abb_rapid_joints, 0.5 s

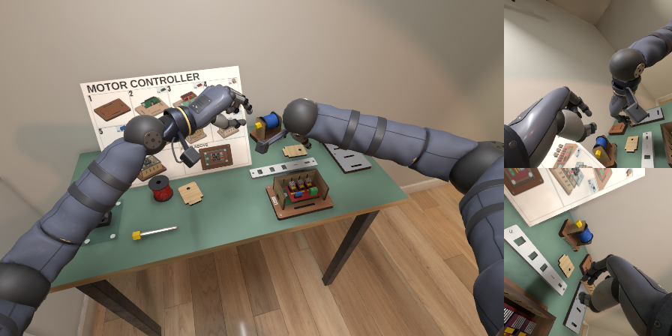R joints 72 46 -77 103 29 -89 40, 614 -291 120, 7 -53 -84, 100 6 4, 20, tips 15 29 124, 23 64 125, 7 64 125, -10 40 66, -22 40 58. L joints 53 17 -49 94 70 -29 -16, 597 -114 243, 35 -68 -64, -29 57 -77, 5, tips 15 -32 124, 15 -62 126, 6 -44 74, -10 -40 66, -21 -39 60. Torso joints 646. Base. Head -14 46. Camera 129 -19 559, 68 -16 -71, -23 -97 0
T_ROB_R: MoveAbsJ [72.4,46.0,-76.8,102.6,29.0,-88.6,40.1], vmax, fine, tool0;
T_ROB_R: g_MoveTo 20.2;
T_ROB_R: Set_thumb [15.3,29.2,124.2];
T_ROB_R: Set_index [23.4,64.4,125.1];
T_ROB_R: Set_middle [6.6,64.4,124.9];
T_ROB_R: Set_ring [-9.7,40.3,66.1];
T_ROB_R: Set_little [-21.7,39.7,58.2];
T_ROB_L: MoveAbsJ [53.3,17.4,-49.0,93.7,70.2,-29.4,-15.8], vmax, fine, tool0;
T_ROB_L: g_MoveTo 5.1;
T_ROB_L: Set_thumb [14.7,-32.5,124.5];
T_ROB_L: Set_index [15.4,-61.5,125.7];
T_ROB_L: Set_middle [6.4,-43.7,74.0];
T_ROB_L: Set_ring [-9.8,-40.3,66.3];
T_ROB_L: Set_little [-21.2,-39.4,60.0];
Set_torso [645.8];
Set_base [0.0,0.0,0.0];
Set_head [-13.5,45.6];

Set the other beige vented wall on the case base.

T_ROB_R: MoveAbsJ [74.3,46.8,-77.0,81.6,31.2,-71.4,27.4], vmax, fine, tool0;
T_ROB_R: g_MoveTo 20.7;
T_ROB_R: Set_thumb [15.5,29.3,124.2];
T_ROB_R: Set_index [23.4,64.5,125.1];
T_ROB_R: Set_middle [6.6,64.5,124.9];
T_ROB_R: Set_ring [-9.7,40.3,66.2];
T_ROB_R: Set_little [-21.1,38.7,59.6];
T_ROB_L: MoveAbsJ [53.4,17.4,-48.9,93.7,70.2,-29.4,-15.8], vmax, fine, tool0;
T_ROB_L: g_MoveTo 5.5;
T_ROB_L: Set_thumb [14.6,-32.4,124.5];
T_ROB_L: Set_index [15.3,-61.3,125.6];
T_ROB_L: Set_middle [6.3,-42.9,73.9];
T_ROB_L: Set_ring [-9.8,-40.4,66.5];
T_ROB_L: Set_little [-21.0,-39.5,60.1];
